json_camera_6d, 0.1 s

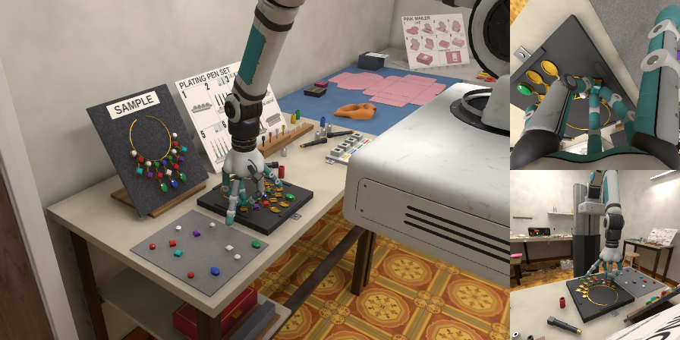R -26 77 1083, 0 88 48, -81 -28 52, 14, tips 0 -15 147, 106 -35 135, 9 12 147, -9 11 147, -105 -35 135. Base. Camera 1371, 0 -88 -47
{"arm": {"position": [-0.026, 0.077, 1.083], "rotation": [-0.586, 0.385, -0.713, -0.810, -0.279, 0.516], "gripper": 0.014, "thumb": [0.000, -0.015, 0.147], "index": [0.106, -0.035, 0.135], "middle": [0.009, 0.012, 0.147], "ring": [-0.009, 0.011, 0.147], "little": [-0.105, -0.035, 0.135]}, "base": [0.000, 0.000, 0.000]}

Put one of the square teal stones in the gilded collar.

{"arm": {"position": [-0.027, 0.084, 1.088], "rotation": [-0.565, 0.393, -0.726, -0.825, -0.268, 0.497], "gripper": 0.000, "thumb": [0.000, -0.012, 0.145], "index": [0.109, -0.036, 0.133], "middle": [0.007, 0.010, 0.145], "ring": [-0.009, 0.010, 0.146], "little": [-0.105, -0.035, 0.135]}, "base": [0.000, 0.000, 0.000]}
